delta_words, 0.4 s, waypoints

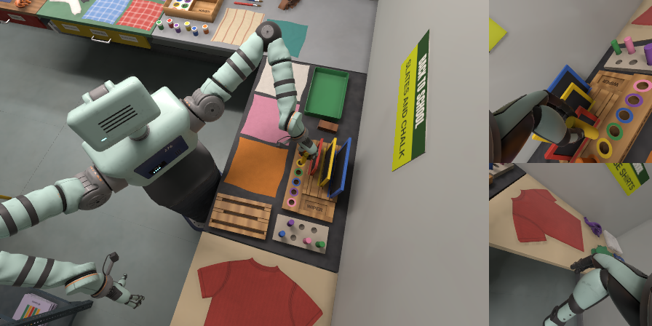R -441 876 -120, -8 99 9, 66 12 -74, 81, tips 13 -10 103, 18 89 104, 3 90 105. L 196 881 361, 0 100 -1, -88 1 48, 16, tips 13 -24 105, 17 -53 105, 3 -52 105. Base. Camera 1049, -6 93 36, 100 6 0

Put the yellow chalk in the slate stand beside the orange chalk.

R right 0 L right 7 down 33 away 22 ccw 2 close 15t500491498i500506498m501504499 B500500500
